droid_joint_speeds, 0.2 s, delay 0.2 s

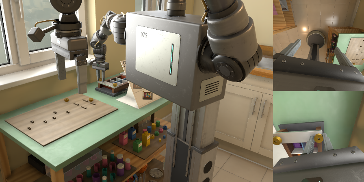R joints 87 117 -148 51 -37 34 -161, -131 -824 81, 0 0 -100, 38 -93 0, 29. L joints 150 -3 -135 104 -29 49 -160, 456 34 452, 0 0 -100, 0 -100 0, 110. Torso joints 872. Base. Camera 716 634 693, -58 -72 -38, -79 62 2

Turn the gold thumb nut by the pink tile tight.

[0.14, 0.04, 0.14, -0.10, -0.31, -0.09, 0.33, 0.82, 0.00, 0.00, 0.00, -0.01, 0.00, 0.01, 0.00, 0.00, -0.002, 0.000, 0.000, 0.00]
